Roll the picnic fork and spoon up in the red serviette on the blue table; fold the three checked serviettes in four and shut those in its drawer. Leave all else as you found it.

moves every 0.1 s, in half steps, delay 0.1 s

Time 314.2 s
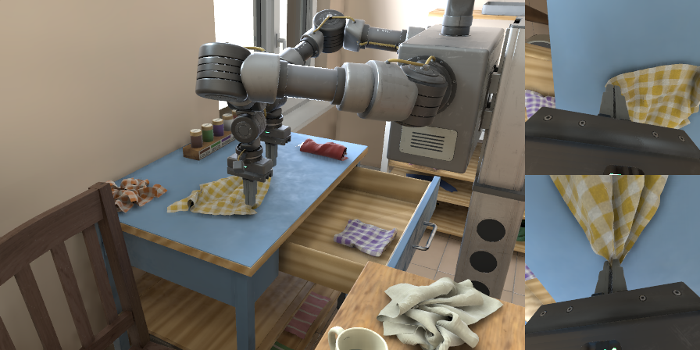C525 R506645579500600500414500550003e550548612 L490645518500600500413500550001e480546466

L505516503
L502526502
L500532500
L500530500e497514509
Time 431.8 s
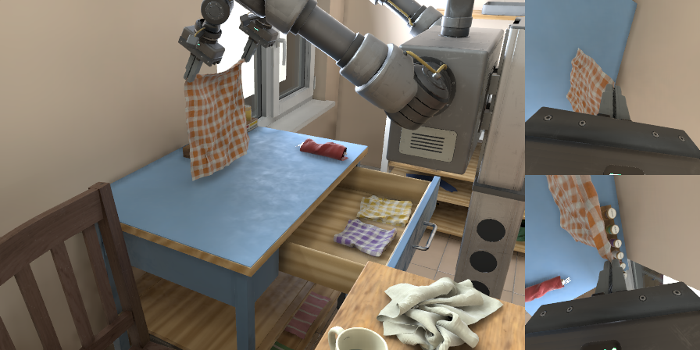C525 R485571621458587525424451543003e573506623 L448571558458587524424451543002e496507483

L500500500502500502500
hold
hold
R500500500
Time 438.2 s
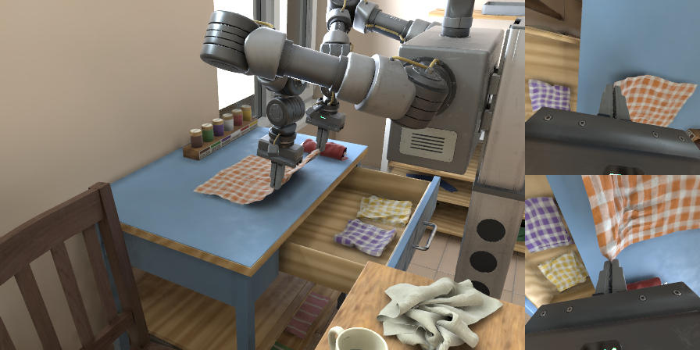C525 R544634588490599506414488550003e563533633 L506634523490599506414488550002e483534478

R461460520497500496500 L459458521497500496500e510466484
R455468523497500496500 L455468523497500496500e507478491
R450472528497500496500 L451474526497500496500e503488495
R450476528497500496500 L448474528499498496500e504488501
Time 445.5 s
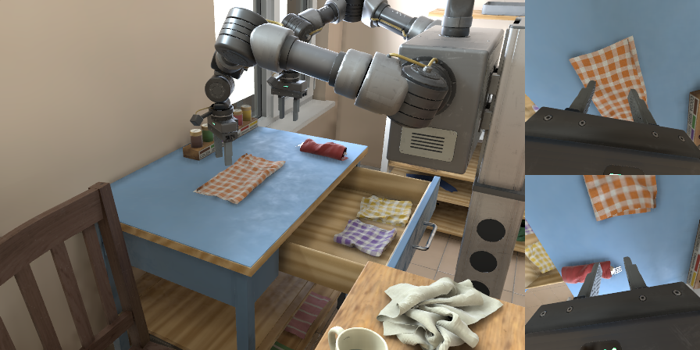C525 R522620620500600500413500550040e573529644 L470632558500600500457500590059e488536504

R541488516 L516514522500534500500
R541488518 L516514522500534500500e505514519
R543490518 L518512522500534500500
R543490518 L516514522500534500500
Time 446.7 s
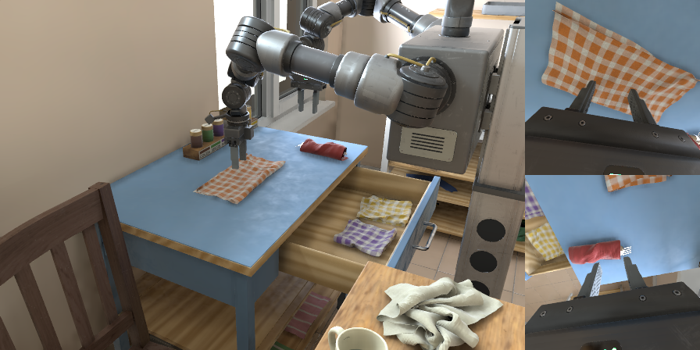C525 R538616626500600500413500550040e588526655 L481641573500600500533500594059e493542518

L515512520500532502500
L510508513500520500500
hold
hold
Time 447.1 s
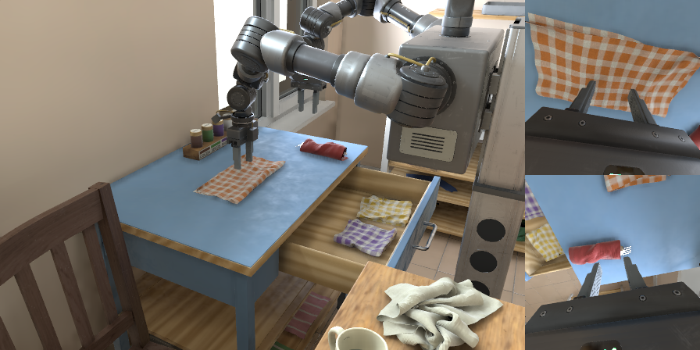C525 R538616626500600500414500551040e588526655 L484643576500600500550500587059e496543522

hold
hold
L500518498
L498538498502500500500
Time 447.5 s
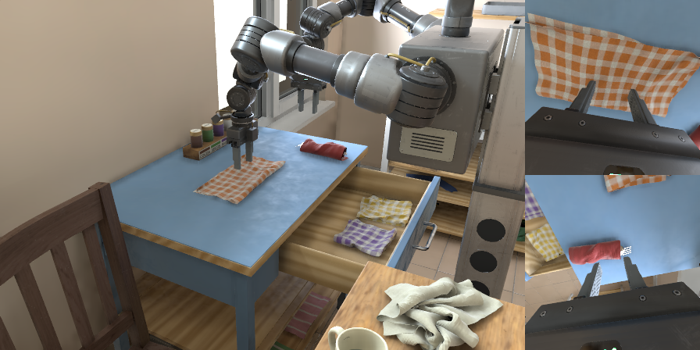C525 R538616626500600500414500551040e588526655 L484643576500600500550500587059e496543522

R500500500 L498546500
L498542500e494542501
L500526498
hold
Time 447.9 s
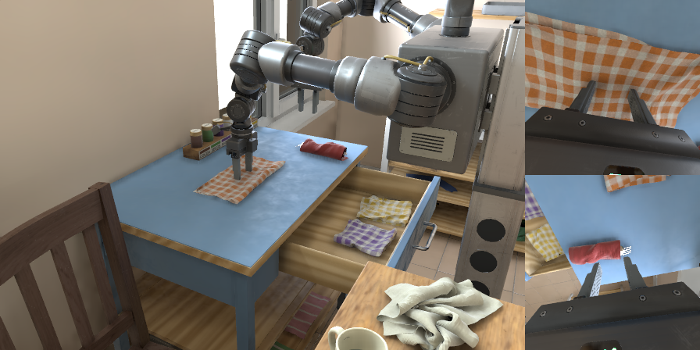C525 R538616626500600500414500551040e588526655 L483652576500600500550499587059e495550523

L500500500
hold
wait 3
L498500500
hold
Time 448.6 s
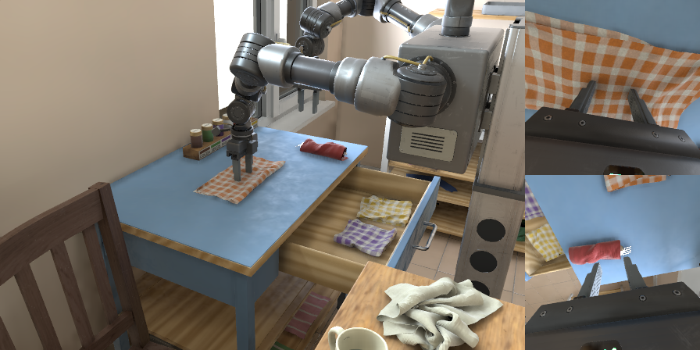C525 R538616626500600500414500551040e588526655 L483653576500600501550499587059e495551523

L500500500
hold
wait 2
L500504500
L500506500
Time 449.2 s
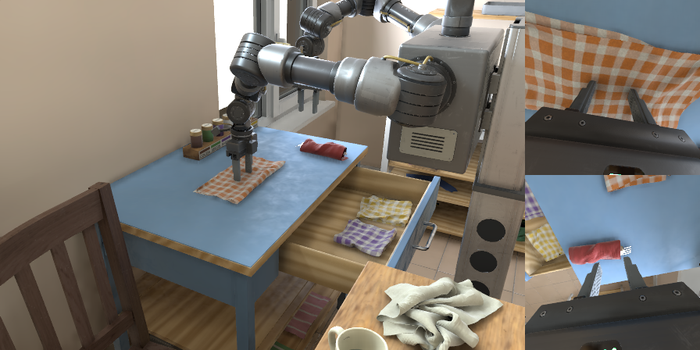C525 R538616626500600500414500551040e588526655 L483653576500600501550499587059e495551523

L500508500
L500506500500500500497
L500508500500500500509
hold
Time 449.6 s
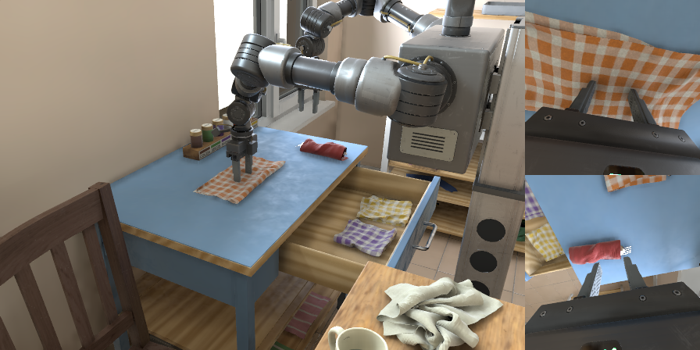C525 R538616626500600500414500551040e588526655 L483653576500600500550500587057e495552523

hold
L500508500500500500496
L500506500
hold
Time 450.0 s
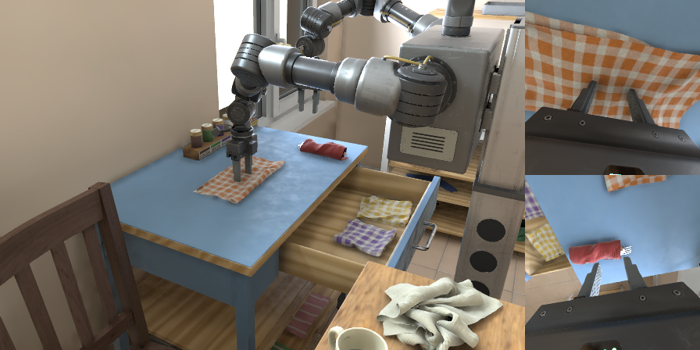C525 R538616626500600500414500551040e588526655 L483653576500600500550500587054e495552523

hold
L500508500500500500494
L498508500
hold
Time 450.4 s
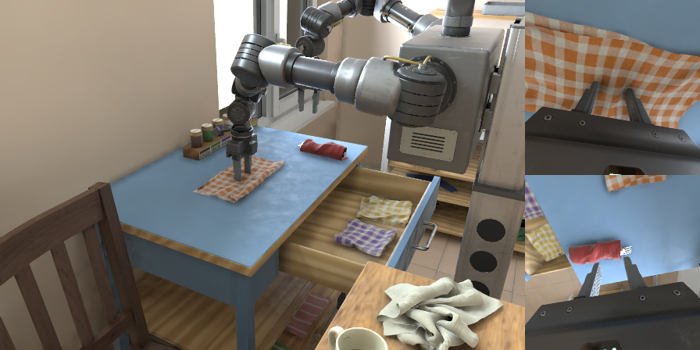C525 R538616626500600500414500551040e588526655 L483653576500600500550500587048e495552523

hold
L498506500500500500495
hold
L498508500500500500497
hold
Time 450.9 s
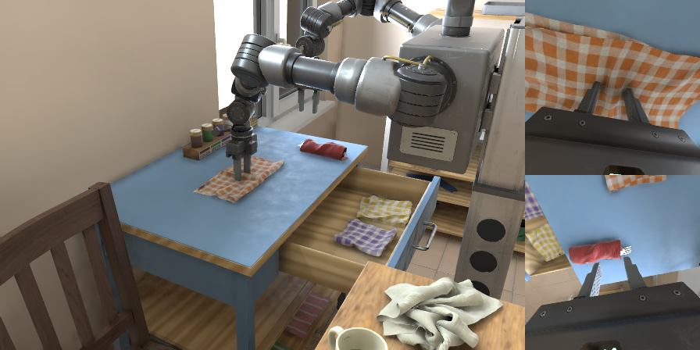C525 R538616626500600500414500551040e588526655 L483653576500600500550500587044e495552523

L498506500500500500497
hold
L498508500500500500497
hold
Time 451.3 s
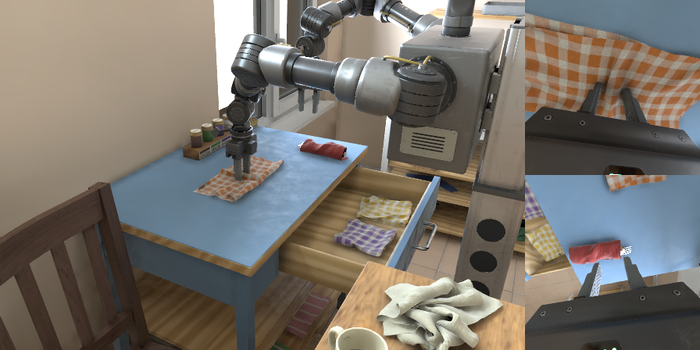C525 R538616626500600500414500551040e588526655 L483653576500600500550500587038e495552524

L500506500500500500496
L498506500
hold
L498508500
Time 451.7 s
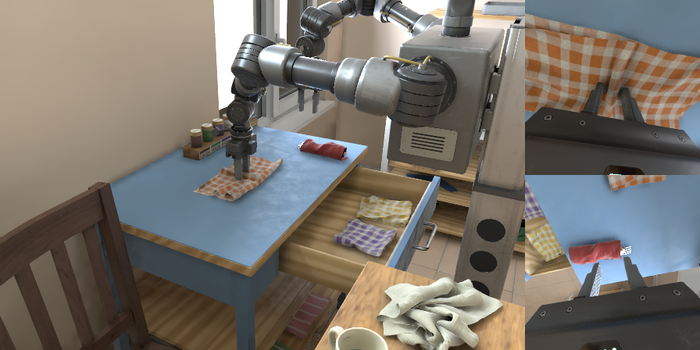C525 R538616626500600500414500551040e588526655 L482653576500600500550500587033e495552524

L498508500500500500495
hold
hold
hold
L498506500500502500494
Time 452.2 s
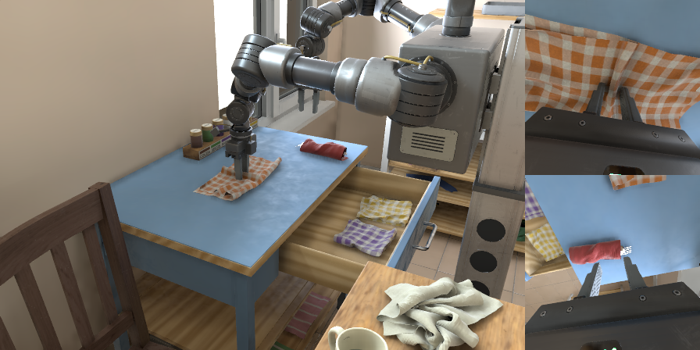C525 R538616626500600500414500551040e588526655 L482653576500600500550500587028e495552524

hold
hold
L498508500
L498508500500500500495
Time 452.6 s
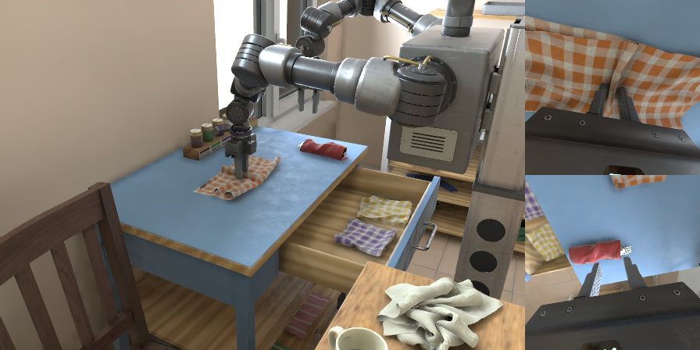C525 R538616626500600500414500551040e588526655 L482653576500600500550500586022e495552524

hold
hold
hold
L498506500500500500494
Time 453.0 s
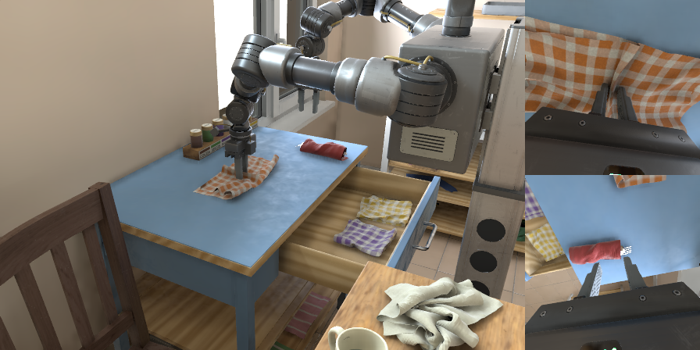C525 R538616626500600500414500551040e588526655 L482653576500600500550500586018e495553524

hold
hold
L498508500
L498508502500500500494
L496508503500500500494
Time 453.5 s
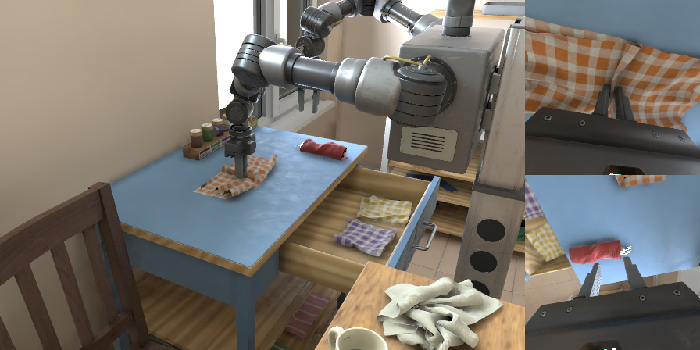C525 R538616626500600500414500551040e588526655 L482653576500600500550500587012e495553524

hold
hold
L498506500
hold
hold
L498508500
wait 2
L498492500
L498480500
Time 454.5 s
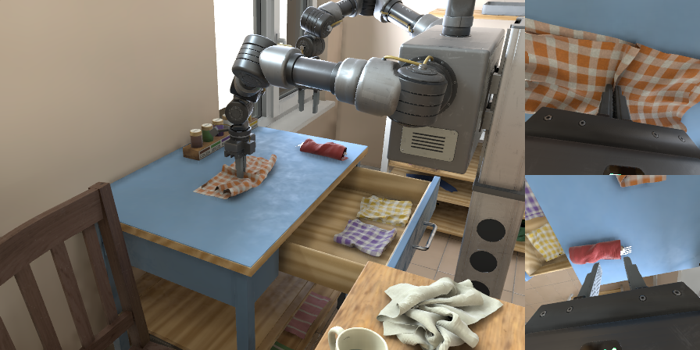C525 R538616626500600500414500551040e588526655 L482653577500600500550500587003e496553524

L498472500500500500495
L502470500
L502468500
L500468500
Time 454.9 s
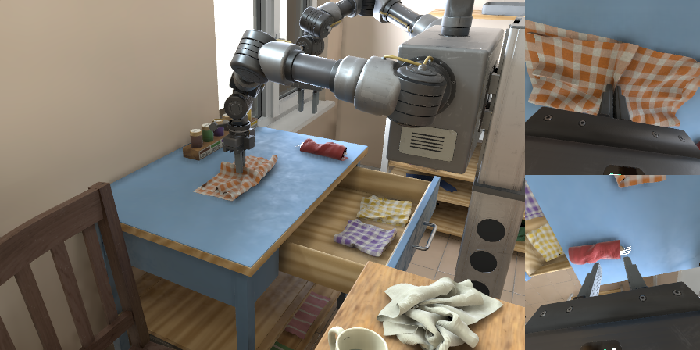C525 R538616626500600500414500551040e588526655 L481648577500600500550500587002e495549523

L500470500
L500472498
L500482498
hold
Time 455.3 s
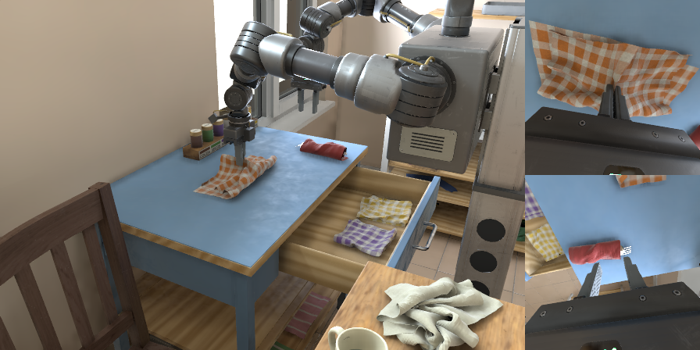C525 R538616626500600500414500551040e588526655 L481643577500600500550500587002e495545522

hold
hold
hold
hold
L502510500
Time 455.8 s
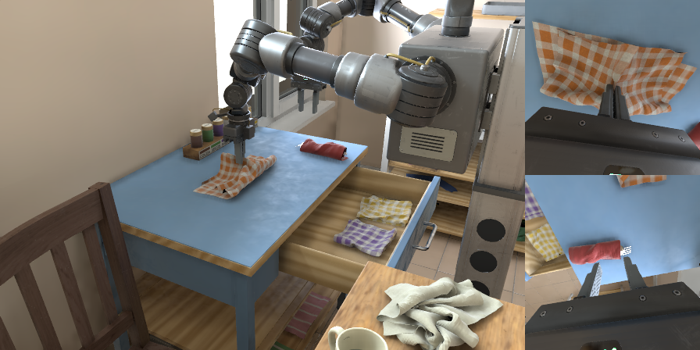C525 R538616626500600500414500551040e588526655 L481641577500600500550500587002e495544522

L504522499
L504528499
L504526497
L504526497
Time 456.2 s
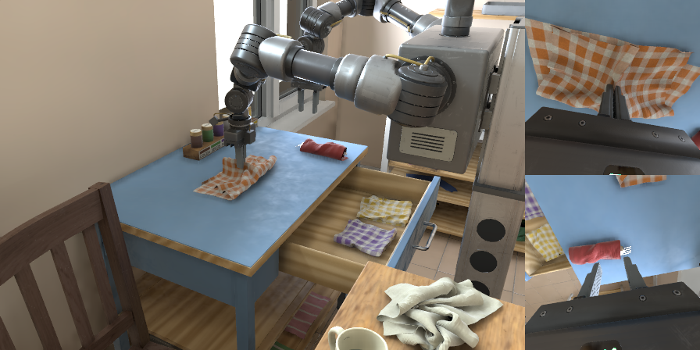C525 R538616626500600500414500551040e588526655 L482646577500600500550500587002e495547523

L504526497
L504526497
L504526497
L502516500
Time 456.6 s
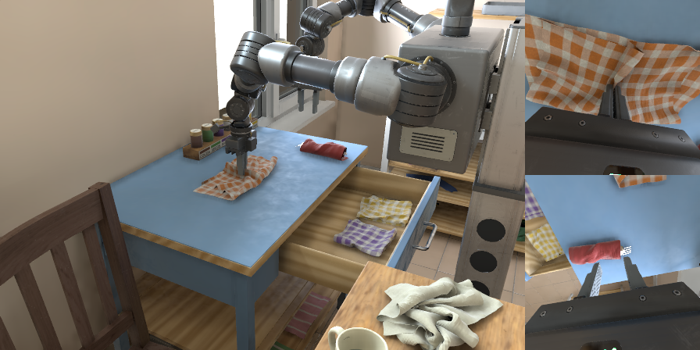C525 R538616626500600500414500551040e588526655 L483651576500600500550500587002e495551523

hold
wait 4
L500502500
hold
L500502500500500500514
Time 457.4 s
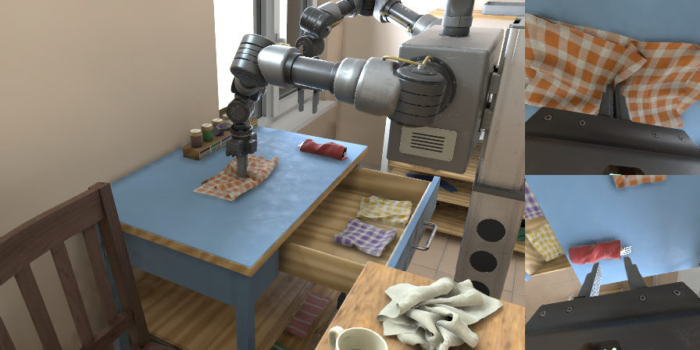C525 R538616626500600500414500551040e588526655 L483653576500600500550500587002e495552523

hold
L502500500
hold
L502498498500500502512
